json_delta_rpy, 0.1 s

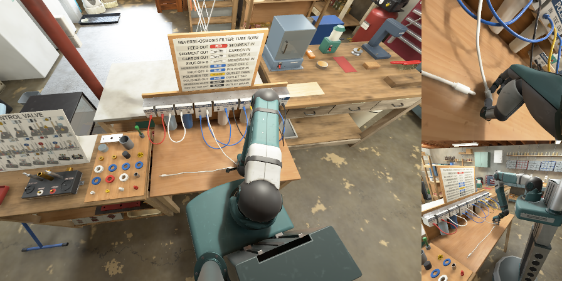R 347 -150 7, -2 -4 -100, 89 -45 0, 10, tips 17 24 106, 19 54 108, 7 44 74. Base. Head -18 58. Camera 5 152 980, 50 -16 -85, -31 -95 0

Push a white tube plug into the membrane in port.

{"arm": {"grip": 0.05, "thumb": {"thumb_x": 0.5, "thumb_y": 5.0, "thumb_z": -1.5}, "index": {"index_x": 0.5, "index_y": -2.3, "index_z": -2.9}, "middle": {"middle_x": 0.0, "middle_y": 0.0, "middle_z": -1.0}}}
